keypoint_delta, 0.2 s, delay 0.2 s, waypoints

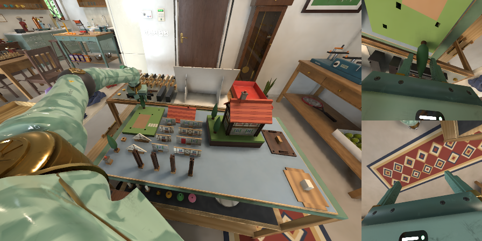R 477 296 -273, 1 100 0, 35 0 94, 110. L -261 440 698, 0 93 36, -100 0 -2, 42. Base. Head 39 42. Camera 540, 0 67 74, 100 0 0

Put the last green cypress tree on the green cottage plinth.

R501500499498501501498500501 L494460481513500507511500489 B500500500 E498500
